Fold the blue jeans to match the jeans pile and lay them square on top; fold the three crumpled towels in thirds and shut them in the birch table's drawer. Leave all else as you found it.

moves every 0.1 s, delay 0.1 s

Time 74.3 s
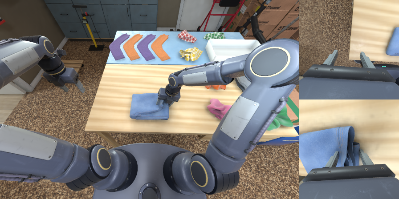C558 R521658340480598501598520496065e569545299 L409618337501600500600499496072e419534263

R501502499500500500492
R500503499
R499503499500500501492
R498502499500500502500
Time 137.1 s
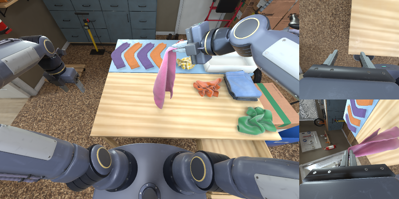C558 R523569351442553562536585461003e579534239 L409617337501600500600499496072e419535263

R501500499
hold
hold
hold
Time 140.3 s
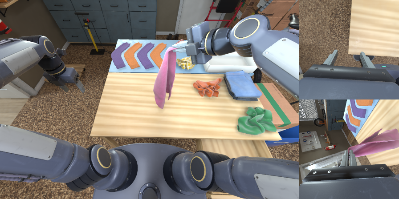C558 R523569351442553562536585461003e579534240 L409617337501600500600499496072e419535263

hold
hold
hold
hold
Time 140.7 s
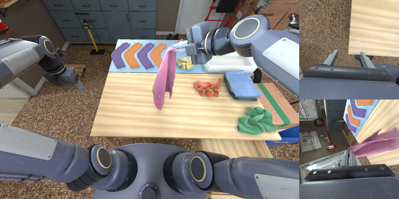C558 R523569351442553562536585461003e579534240 L409617337501600500600499496072e419535263

L508502497504503498500
L516504495507507496497
L519504494509509495500
L520504494510509495500
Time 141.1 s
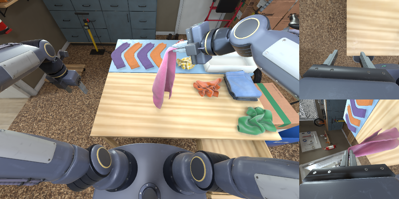C558 R523569351442553562536585461003e579534240 L414619336505600507599496489070e420534260

L521504494510509495500
L522505493510510494497
L524505493511511494500
L524504493511511494500
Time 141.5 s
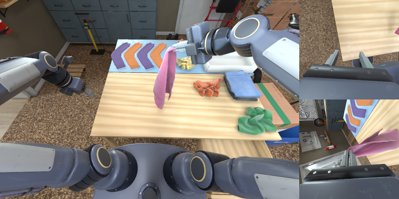C558 R523569351442553562536585461003e579534240 L423621333515597521596491473066e424532252

L526505493511512493500
L526505493511512493497
L527505492512512493500
L527505492512512493500
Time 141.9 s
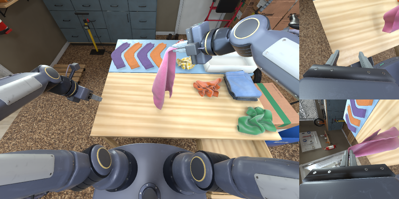C558 R523569351442553562536585461003e579534240 L434624331529590533588488455063e426532245

L526504492512512494500
L525504492511512494496
L525504492511511493500
L525504492511511493500
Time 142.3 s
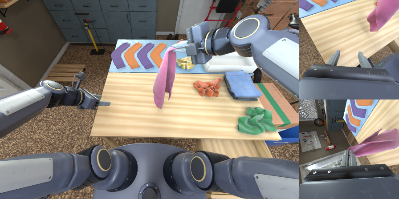C558 R523569351442553562536585461003e579534240 L446626327544580541577489438059e427533241

L525504491511511494500
L523504492511511495500
L521504493510510495500
L521503492510510494496
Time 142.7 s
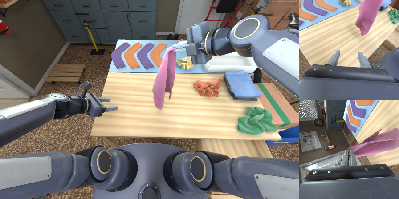C558 R523569351442553562536585461003e579534240 L456628324558568545565494425059e425533241

L519503493509509495500
L517503493508508496500
L511501495505505497500
L504499498502502499500
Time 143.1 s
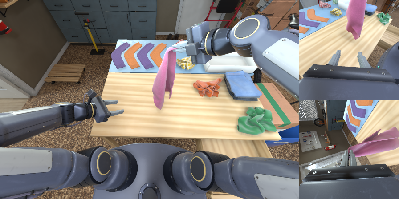C558 R523569351442553562536585461003e579534240 L464630321568558545555500417055e423533247

hold
hold
hold
hold
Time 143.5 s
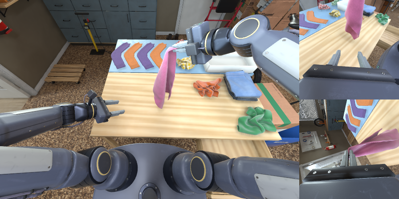C558 R523569351442553562536585461003e579534240 L465629321569557545555500416055e423533248

hold
hold
hold
hold
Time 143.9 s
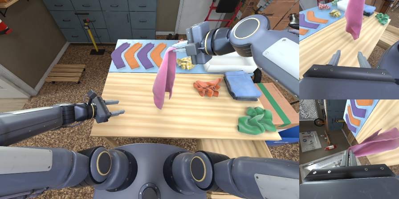C558 R523569351442553562536585461003e579534240 L465629321569557545555500416055e423533248

hold
hold
R500499499501496499500
R500499499501492497500
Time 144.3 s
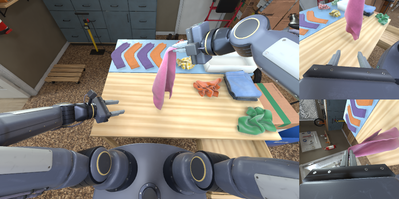C558 R523569351442553562537585462003e579534240 L465629321569557545555500416055e423533248

R500499500500491497500 L500500500
R499499500500491497500
R499500499501491496500
R499500499501490496500
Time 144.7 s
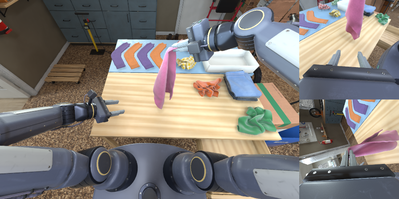C558 R523569351437556554546583468003e579533243 L465629321569557545555500416055e423533248

R499499499501490496500
R499499499501489496500
R499500499501489496500
R500500499501489496500
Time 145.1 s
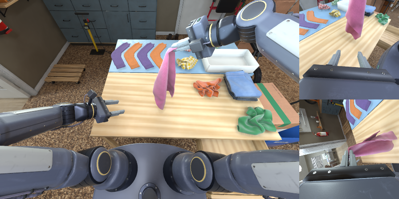C558 R523569351432559544555580477003e580533248 L465629321569557545555500416055e423533248

R500500499500488495500
R500499499500488495500
R499500499501489496500
R499500499501489496500
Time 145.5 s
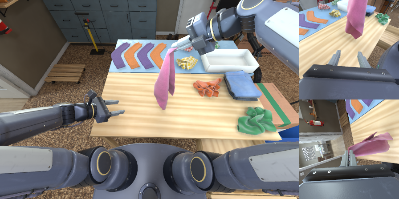C558 R523569351430563533563577487003e580533255 L465629321569557545555500416055e423533248

R500499499501488495500
R500499499501488495500
R500500499501488496500
R500500499501488496500
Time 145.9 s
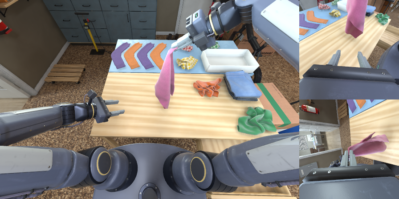C558 R522569351430568521570572501003e581534262 L465629321569557545555500416055e423533248

R500499499501488495500
R500499499501488495500
R500500499501489496500
R501500499501489496500
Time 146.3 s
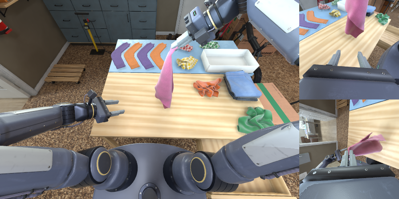C558 R522569351432573509573567515003e580535270 L465629321569557545555500416055e423533248

R501499499501489495500
R500499499500489496500
R500500499500490496500
R501500499501490496500
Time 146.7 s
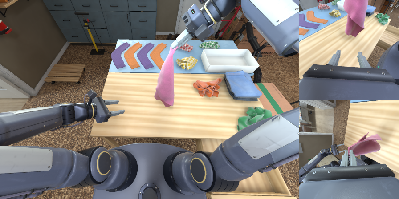C558 R523569352436577498574562528003e579537277 L465629321569557545555500416055e423533248

R501499498501490496500
R501499498501491496500
R501500499501491497500
R501500500500492497500
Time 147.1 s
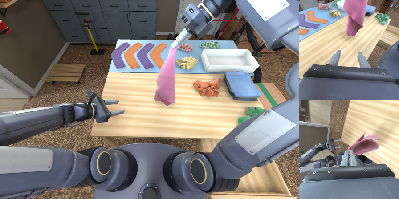C558 R523569351441580491573557538003e578539283 L465629321569557545555500416055e423533248

R500499499500495498500
hold
hold
hold
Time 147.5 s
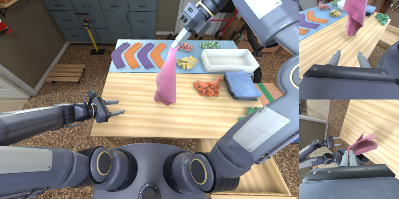C558 R523569352444582487571555543003e577540286 L465629321569557545555500416055e423533248

hold
hold
hold
hold
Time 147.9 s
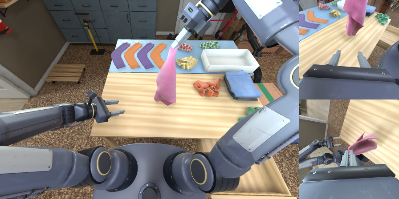C558 R523569352444582487571555543003e577540286 L465629321569557545555500416055e423533248

hold
hold
hold
hold
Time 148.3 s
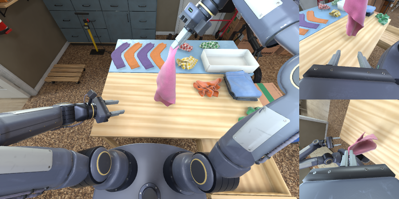C558 R523569352444582487571555543003e577540286 L465629321569557545555500416055e423533248

hold
hold
R501499499503497500500
R501499499505494501500
R500500499506493501500
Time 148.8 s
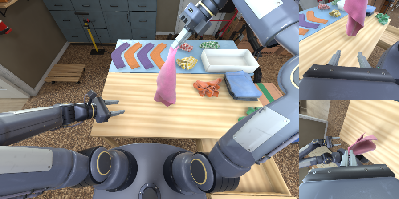C558 R523569352445582487570554547003e577540286 L465629321569557545555500416055e423533248

R500500499507493500500
R500499499507492500500
R501499498507492501500
R501500499507492501500
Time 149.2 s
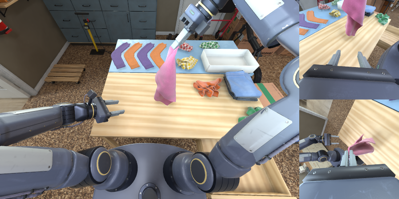C558 R523569352445583489563549560003e577539285 L465629321569557545555500416055e423533248

R500499499507491500500
R500499499507491500500
R500499499508491501500
R501499498508491501500
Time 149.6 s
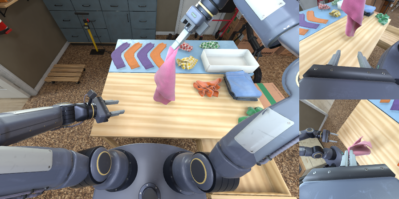C558 R523569352446584491554543572003e578539285 L465629321569557545555500416055e423533248

R500499498508491500500
R500499499508491500500
R500500499509490501500
R500500499509490501500
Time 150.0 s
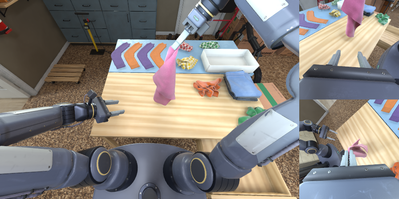C558 R523569352447584494543533584003e578539283 L465629321569557545555500416055e423533248

R500499499508491500500
R500499499508491500500
R501499499508490501500
R501499498508490501500
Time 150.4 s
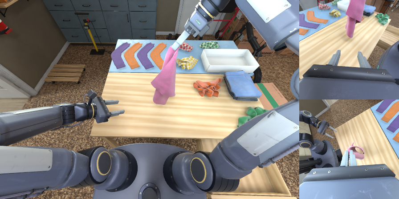C558 R523570352447584496529523593003e579539282 L465629321569557545555500416055e423533248

R500499498508491500500
R500499499508491500500
R500499499507491501500
R500500499507492501500
